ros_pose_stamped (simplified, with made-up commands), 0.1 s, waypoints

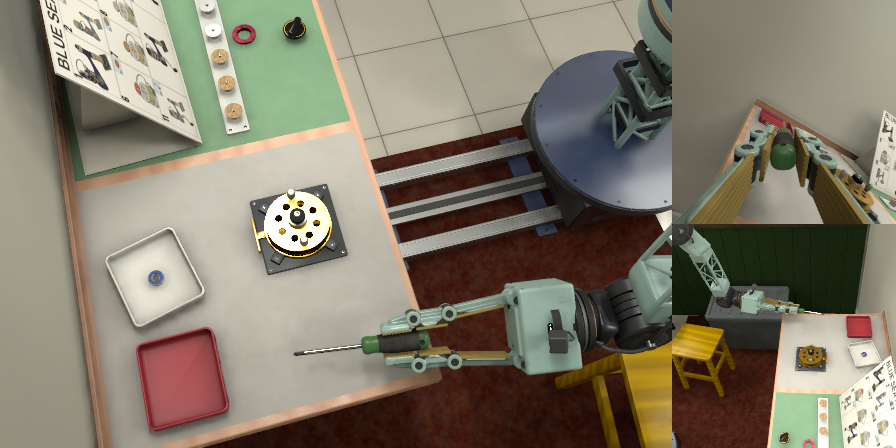R 876 521 82, 98 -16 -7, -12 -91 41, 29. Camera 1052 715 1050, -13 -37 -92, -96 27 3
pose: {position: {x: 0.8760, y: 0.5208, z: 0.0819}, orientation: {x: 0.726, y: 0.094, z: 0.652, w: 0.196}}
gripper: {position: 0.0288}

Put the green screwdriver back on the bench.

pose: {position: {x: 0.8856, y: 0.4944, z: 0.0274}, orientation: {x: 0.732, y: 0.080, z: 0.672, w: -0.075}}
gripper: {position: 0.0000}
